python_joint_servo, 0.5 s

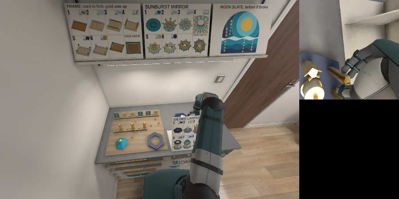R joints 23 62 67 65 111, 612 -201 932, 24 51 -83, -68 -52 -51, 23, tips 15 28 124, 24 66 125, 7 66 125. Torso joints 748. Base. Camera 23 174 1706, 74 1 -68, 1 -100 0
arm.servo_j([0.394, 1.080, 1.165, 1.137, 1.944])
arm.gripper.move(0.023)
arm.move_thumb(0.015, 0.028, 0.124)
arm.move_index(0.024, 0.066, 0.125)
arm.move_middle(0.007, 0.066, 0.125)
torso.move(0.748)
base.move(0.000, 0.000, 0.000)

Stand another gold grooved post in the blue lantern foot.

arm.servo_j([0.394, 1.093, 1.159, 1.133, 1.943])
arm.gripper.move(0.032)
arm.move_thumb(0.015, 0.023, 0.124)
arm.move_index(0.024, 0.071, 0.125)
arm.move_middle(0.007, 0.070, 0.125)
